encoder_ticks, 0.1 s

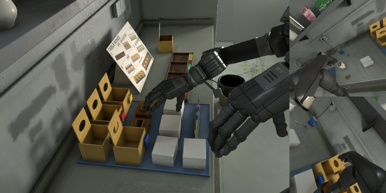R joints 58 35 -56 119 19 -89 41, 521 -129 232, 37 -19 -91, 91 27 31, 96, tips 15 -12 123, 21 106 124, 4 106 125, -13 107 122, -28 104 102. L joints 110 58 -62 104 84 -104 43, 433 292 473, 0 0 -100, -100 0 0, 96, tips 15 12 123, 21 -106 124, 4 -106 125, -13 -107 122, -28 -104 102. Torso joints 354. Base. Camera 613 611 793, -3 -83 -56, -99 10 -9
2712,2443,1410,3401,2266,1038,2517,96,15,-12,123,21,106,124,4,106,125,-13,107,122,-28,104,102,3294,2707,1339,3230,2999,863,2536,96,15,12,123,21,-106,124,4,-106,125,-13,-107,122,-28,-104,102,354,0,0,2048

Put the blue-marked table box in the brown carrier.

2702,2436,1427,3390,2275,1002,2607,96,15,-12,123,21,106,124,4,106,125,-13,107,122,-28,104,102,3293,2707,1339,3231,2999,863,2537,96,15,12,123,21,-106,124,4,-106,125,-13,-107,122,-28,-104,102,354,0,0,2048
